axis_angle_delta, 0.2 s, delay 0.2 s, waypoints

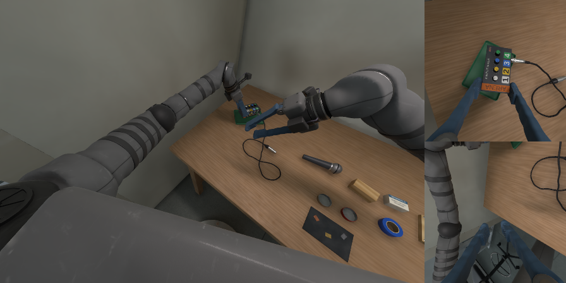R 416 -40 1071, 11 66 -74, -1 -74 -67, 27. L 720 2 889, 19 -43 -88, -85 -52 6, 59. Camera 92 18 1417, 57 14 -81, 24 -97 0

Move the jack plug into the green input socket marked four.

right position: 0.0 0.0 0.0; rotation: -0.08 0.01 1.00 0.1
left position: 1.6 -0.8 -2.4; rotation: 0.70 -0.42 0.58 2.6; gripper: 4.9
